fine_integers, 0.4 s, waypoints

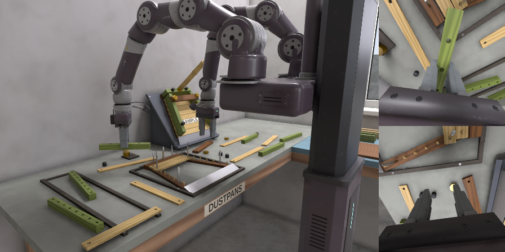R 400 -114 111, 0 0 -100, 100 6 0, 45. L 529 238 116, 0 0 -100, -71 70 0, 21. Base. Camera -307 820 388, 64 -74 -20, -75 -66 0
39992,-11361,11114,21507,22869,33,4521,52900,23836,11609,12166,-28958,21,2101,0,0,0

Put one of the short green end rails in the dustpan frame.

35978,-26201,9821,21093,23312,27,4521,52443,14976,12865,18368,-25509,33,0,-2,2,-1
